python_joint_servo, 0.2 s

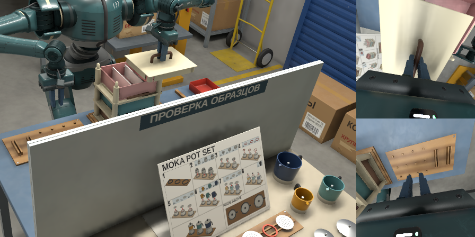R joints 96 73 -94 125 -87 91 -128, 358 -296 172, 0 0 -100, 0 -100 0, 18. L joints 116 31 -94 99 113 -96 -21, 424 100 317, 1 0 -100, -100 -1 -1, 11. Torso joints 357. Base. Camera 1571 -776 1067, -61 54 -58, 58 80 14
right.servo_j([1.683, 1.275, -1.642, 2.184, -1.520, 1.586, -2.236])
right.gripper.move(0.018)
left.servo_j([2.031, 0.539, -1.636, 1.734, 1.981, -1.673, -0.358])
left.gripper.move(0.011)
torso.move(0.357)
base.move(0.000, 0.000, 0.000)

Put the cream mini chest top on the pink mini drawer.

right.servo_j([1.681, 1.276, -1.643, 2.185, -1.523, 1.583, -2.236])
left.servo_j([2.043, 0.417, -1.617, 1.740, 2.015, -1.637, -0.235])
left.gripper.move(0.006)
torso.move(0.359)
